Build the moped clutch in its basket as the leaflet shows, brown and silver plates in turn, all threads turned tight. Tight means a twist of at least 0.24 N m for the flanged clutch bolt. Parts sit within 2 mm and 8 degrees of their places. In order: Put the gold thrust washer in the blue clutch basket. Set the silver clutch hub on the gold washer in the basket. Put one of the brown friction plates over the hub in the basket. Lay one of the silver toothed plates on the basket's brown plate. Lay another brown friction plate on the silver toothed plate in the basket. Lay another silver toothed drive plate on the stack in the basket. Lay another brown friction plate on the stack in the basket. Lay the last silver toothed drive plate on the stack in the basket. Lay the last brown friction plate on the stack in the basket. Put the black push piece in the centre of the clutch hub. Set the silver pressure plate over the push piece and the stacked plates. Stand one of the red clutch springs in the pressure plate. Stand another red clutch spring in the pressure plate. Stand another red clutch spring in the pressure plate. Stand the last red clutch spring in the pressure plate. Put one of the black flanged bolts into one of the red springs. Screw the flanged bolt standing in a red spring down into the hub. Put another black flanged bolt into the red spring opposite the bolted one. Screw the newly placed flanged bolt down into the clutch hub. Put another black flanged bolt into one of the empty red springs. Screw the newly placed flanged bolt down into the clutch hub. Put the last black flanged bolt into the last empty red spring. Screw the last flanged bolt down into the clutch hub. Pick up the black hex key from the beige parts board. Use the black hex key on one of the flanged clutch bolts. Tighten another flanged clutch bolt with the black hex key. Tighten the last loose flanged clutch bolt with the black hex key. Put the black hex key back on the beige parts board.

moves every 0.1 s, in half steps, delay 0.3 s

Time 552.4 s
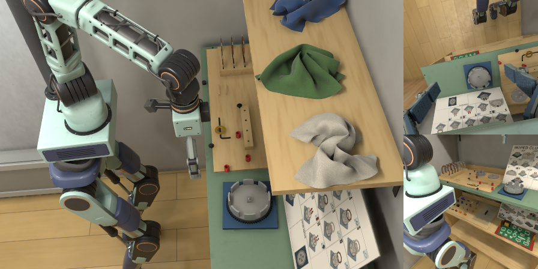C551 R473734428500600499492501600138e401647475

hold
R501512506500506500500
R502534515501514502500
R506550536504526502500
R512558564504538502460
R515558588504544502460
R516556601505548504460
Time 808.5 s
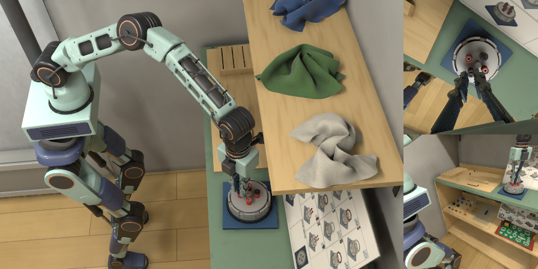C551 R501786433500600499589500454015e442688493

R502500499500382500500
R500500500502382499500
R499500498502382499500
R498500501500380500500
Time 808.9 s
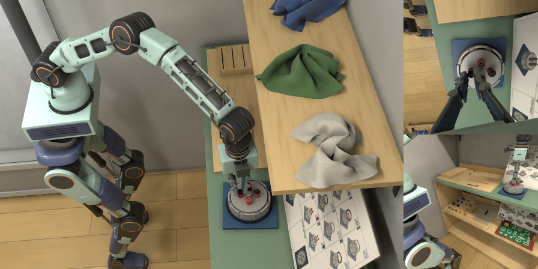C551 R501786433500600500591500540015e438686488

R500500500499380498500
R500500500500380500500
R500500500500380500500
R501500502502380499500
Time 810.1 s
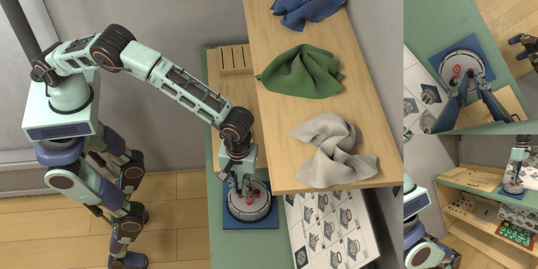C551 R501786433500600500400500503015e428685472

R500500500500408500500
R500500500500456500500
hold
hold
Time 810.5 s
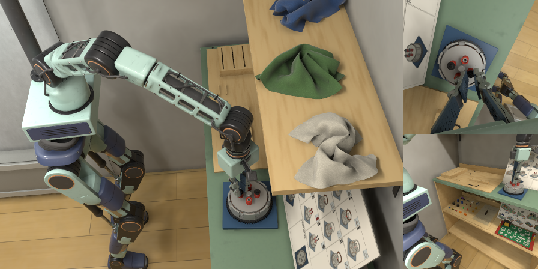C551 R501786433500600500430500429015e426686468

hold
R498502501
R498504501502500499485
hold
R500500500500500500500
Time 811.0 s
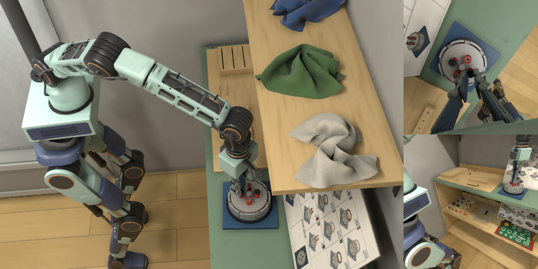C551 R501786433500600500433500426015e426686468

hold
hold
hold
R500500500500508500500
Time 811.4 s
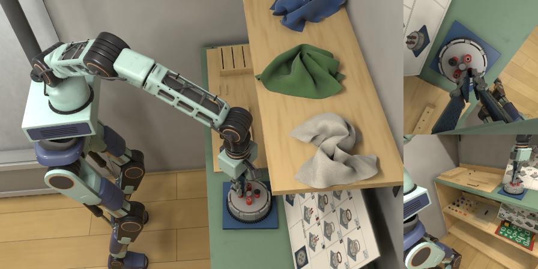C551 R501786433500600500433500426008e426686468

R500500500500550500500
R500502500498594501500
R500502500499616503500
R499502498499620503500
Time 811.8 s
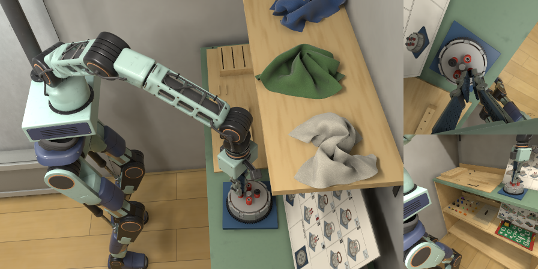C551 R501786433501600500422501437007e426685468

R499502498499618503500
R497502499498618501500
R497502499498618501500
R497502499499618503500
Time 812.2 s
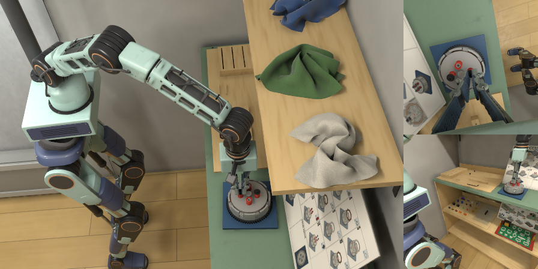C551 R501786434501600500402501520007e429685473

R497502499500620504500
R497502499501618502500
R496502500499620503500
R496500500499620503500
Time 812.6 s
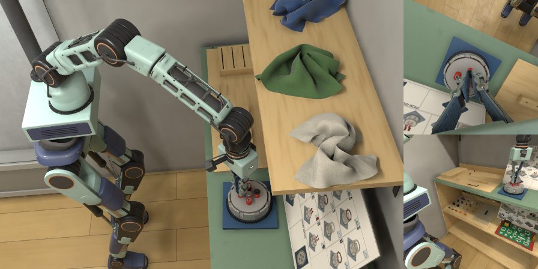C551 R501786433501600500454500589007e432684479

R497500502499620503500
R497500502501620502500
R497500502501620502500
R497500502502618503500
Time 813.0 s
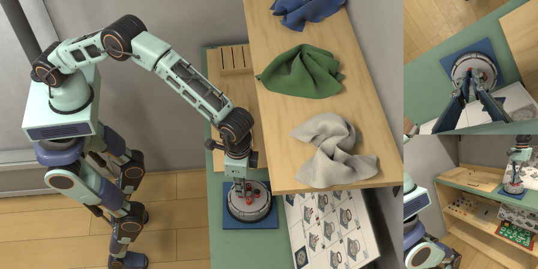C551 R501786433501600500541500591007e435684484

R497500502502618503500
R497500502501618502500
R498500504499620503500
R498500504499618503500
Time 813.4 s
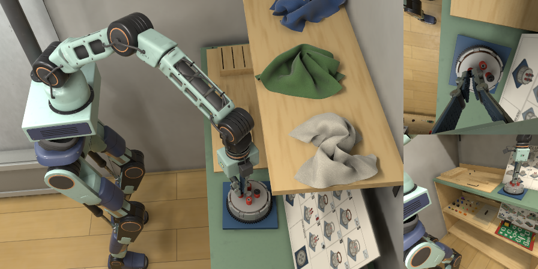C551 R501786433501600500597499525007e439686488

R498500504501618502500
R499502503501620502500
R499500503501620502500
R499500503499620503500
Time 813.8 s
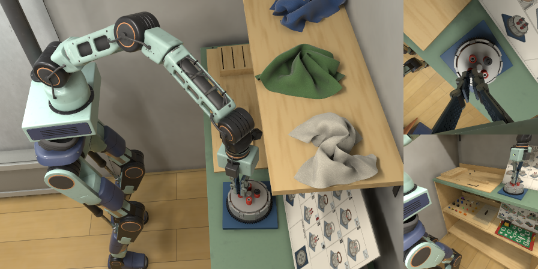C551 R501786433501600500580499440007e442688493

R501500502499618503500e518522524
R500500500501618502500
R500500500500620500500
R500500500498610501500
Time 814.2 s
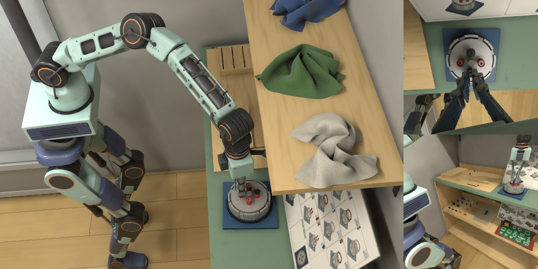C551 R501786434500600500503500400007e445692497

R500500500499570503500
hold
R500500500500504500500
hold
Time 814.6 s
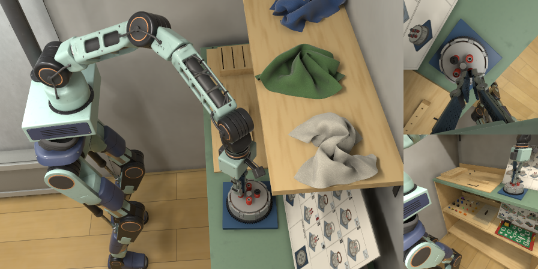C551 R501786434500600500434500425007e447695501

R500500500500500500510
R499500498500500500507
hold
R500502500
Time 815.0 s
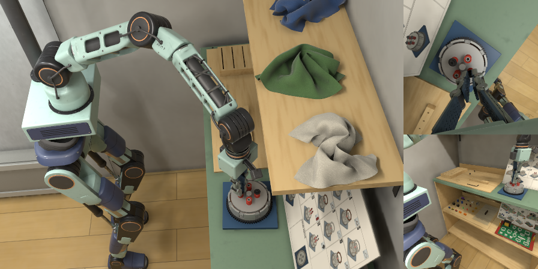C551 R501786434500600500433500426009e447695501

R501500502500492500500
R501498502500450500500
R500496500500404500500
R499496498500384500500
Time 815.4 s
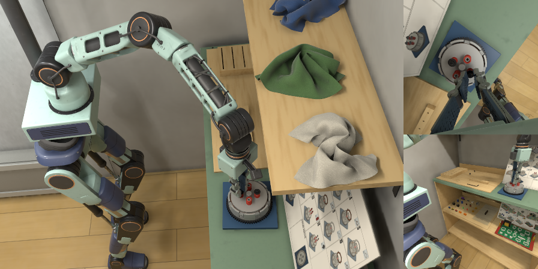C551 R501786434500600500434500424015e447695501

R500500500500382500500
R500500500501380497500e489486486
R500500500501378497500
R500500500500380500500
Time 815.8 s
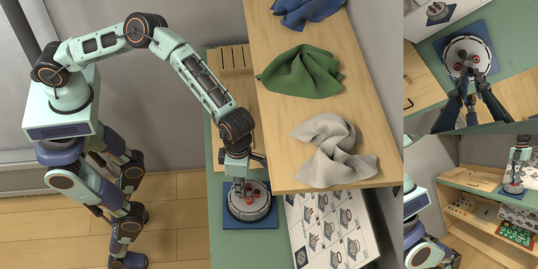C551 R501786434500600500507500400015e445691497

R500500500500382500500
R500500500500382500500
R500498500500382500500
R500500500502380499500
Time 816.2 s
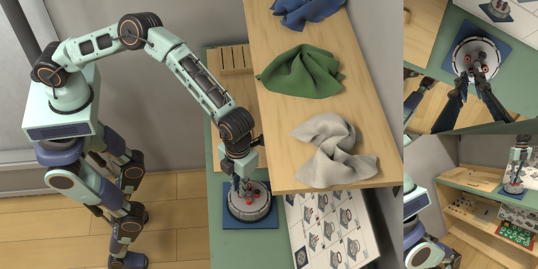C551 R501786434500600500583500444015e442689493

R500500500502382499500
R500500500501380497500
R500500500499380498500
R500500500500380500500
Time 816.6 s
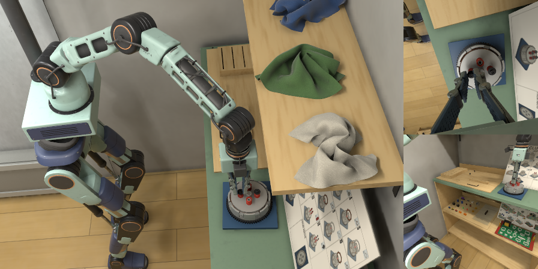C551 R501786434500600500596500529015e439686488

R500500500500380500500
R500500500500382500500
R500500500500382500500
R500500500502380499500
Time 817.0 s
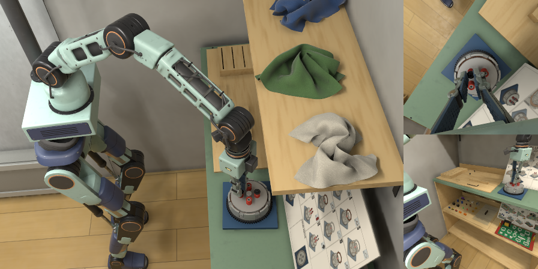C551 R501786434500600500536500593015e435685483

R500500500502380499500
R500500500499382498500
R500500500499380498500
R500500500500380500500
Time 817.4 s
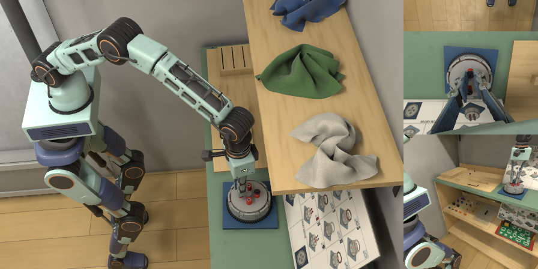C551 R501786433500600500450500587015e432684478

R500502500500382500500
R500502500500382500500
R500500500502380499500
R500500500502380499500
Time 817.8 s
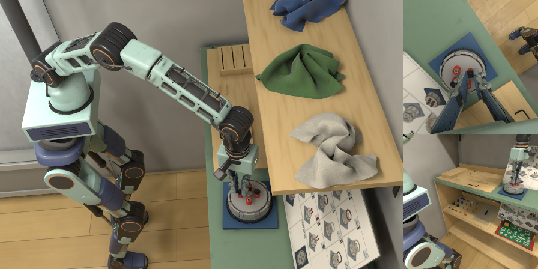C551 R501786434500600500401500515015e429684473

R499500498500388500500
R500500500500432500500
R500500500500476500500
hold
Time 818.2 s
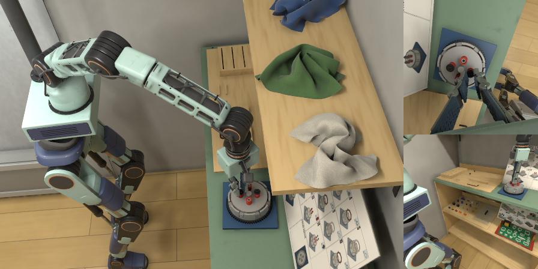C551 R501786433500600500426500433015e426686468

R500500500
hold
R501502502
R501502502502500499485
R500502500
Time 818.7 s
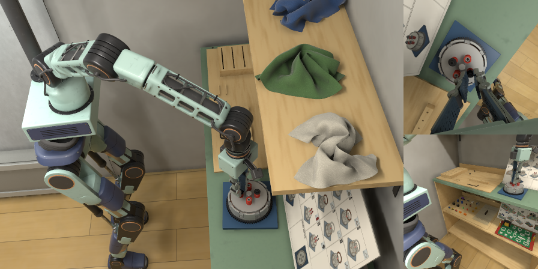C551 R501786433500600500433500426015e426686467

hold
hold
hold
hold
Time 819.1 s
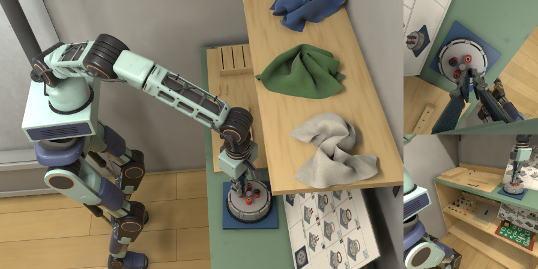C551 R501786433500600500433501426008e425686467

R500502500500508500500
R500502500498548501500
R500502500498590501500
R500502500500608500500e515492528
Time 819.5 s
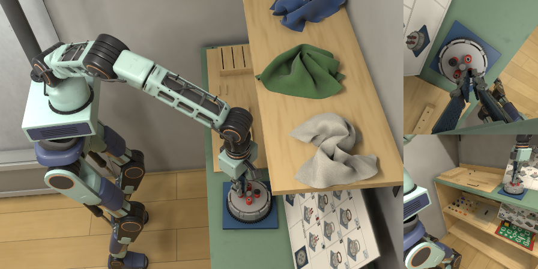C551 R501786433501600501432501427008e425686467

R500502500500610500500
R500502500499610503500
R500502500499612503500
R498502501499612503500
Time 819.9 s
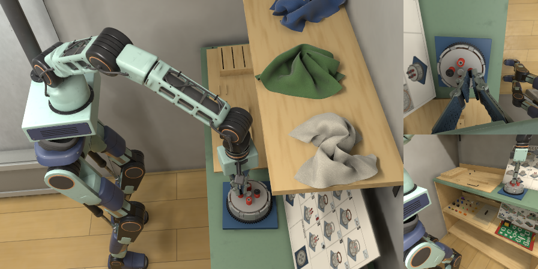C551 R501786433501600500400501492007e428685472

R498502501501614502500
R498502501501612502500
R498502501499612503500
R498502501499612503500
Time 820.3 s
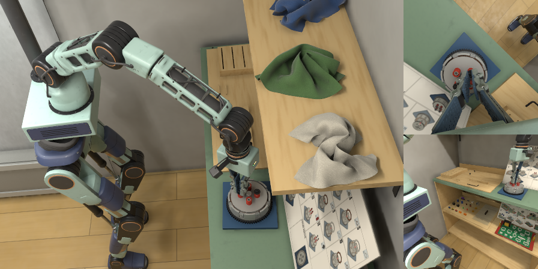C551 R501786433501600500428501570007e431684477

R498502501501612502500
R498502501501612502500
R498502501501612502500
R498502501501612502500
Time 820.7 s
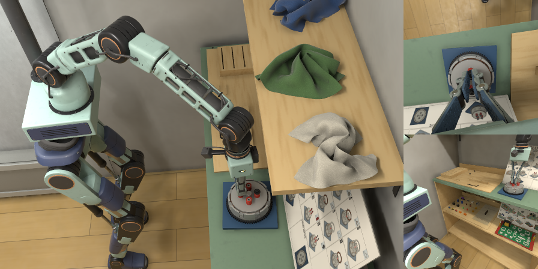C551 R501786433501600500504500600007e434684482

R497502502501610502500
R498502501501612502500
R499502503501612502500
R499502503501612502500
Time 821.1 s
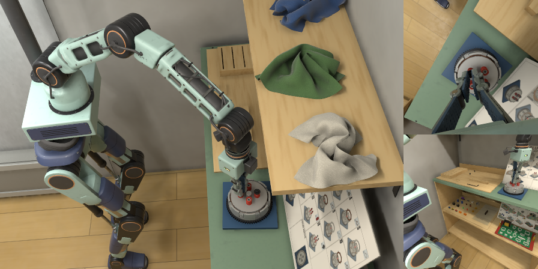C551 R501786433501600500577499563007e437685487

R499502503501610502500
R499502503501612502500
R499502503501612502500
R499502503501612502500
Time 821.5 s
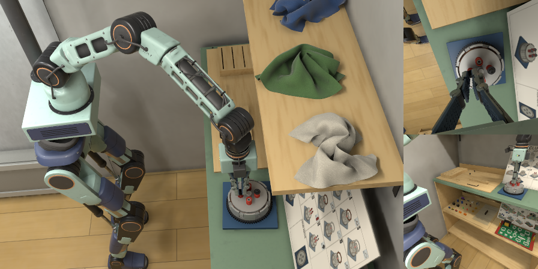C551 R501786433501600500599499485007e440687491

R499502503501610502500
R499502503501612502500
R501502502501612502500
R501502502501612502500e517520523
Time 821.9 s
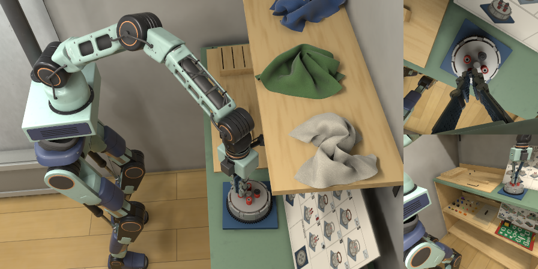C551 R501786433501600500555500416007e443690495

R501502502501604502500
R501500502498566501500
R501500502498524501500
hold
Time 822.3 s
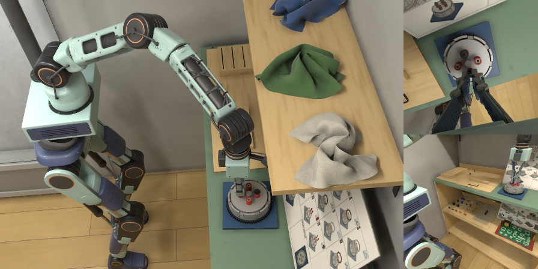C551 R501786434501600500476501403007e446693499

hold
R500502500500500500510
R500502500500500500507
hold
hold
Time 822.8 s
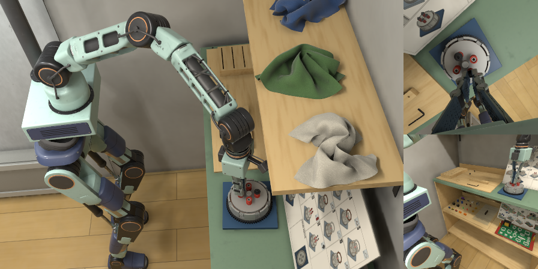C551 R501786434501600500466500406007e447694500

hold
hold
R498480504507496496500
R497462511511492488500
R494454532519486474500
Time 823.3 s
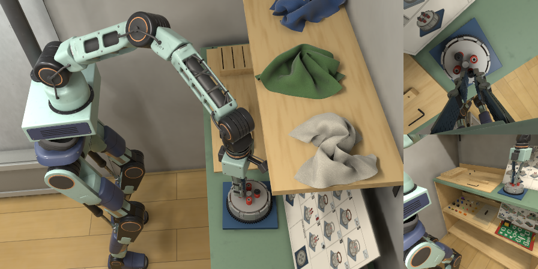C551 R501787434500600500466500406015e447694500

R492458559527480460506
R495466579526476448500
R500476594525476442500
R509488608519474441500
